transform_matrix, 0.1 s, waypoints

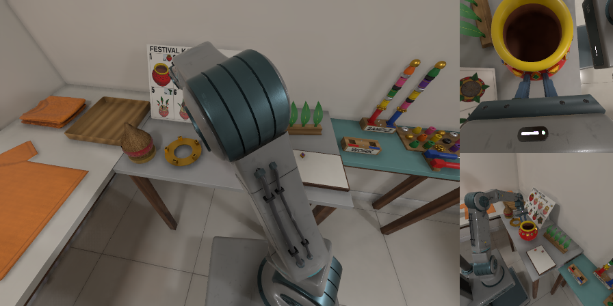R 460 205 113, -5 -45 -89, -99 11 0, 26. Base. Camera 0 155 558, 64 4 -77, 6 -100 0
matrix: -0.101 -0.994 -0.047 0.460 -0.888 0.112 -0.445 0.205 0.448 -0.003 -0.894 0.113; gripper: 0.026
base: 0.000 0.000 0.000

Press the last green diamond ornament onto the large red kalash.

matrix: -0.098 -0.994 -0.048 0.460 -0.889 0.109 -0.444 0.204 0.447 -0.001 -0.895 0.112
